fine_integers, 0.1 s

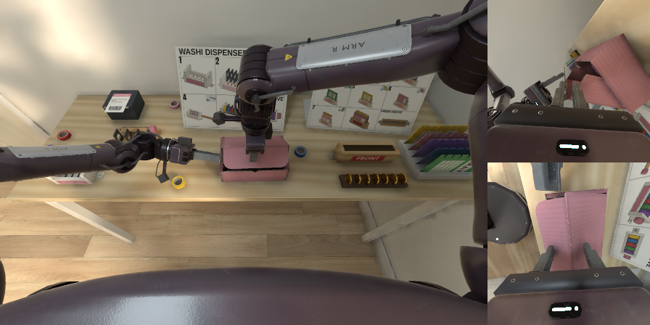R 501 -26 155, 17 0 -99, 98 2 17, 58. L 480 86 137, -8 -98 -16, 71 6 -70, 14. Base. Head 0 56. Camera 126 2 638, 56 0 -83, 0 -100 0
50071,-2588,15459,21061,21568,1840,5798,48033,8614,13715,8797,19123,-16735,1414,0,0,0,-12,9771

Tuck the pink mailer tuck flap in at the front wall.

50130,-2598,15403,21050,21548,1887,5787,51253,8787,14192,7454,21463,-16012,14,3,16,2,14,9770
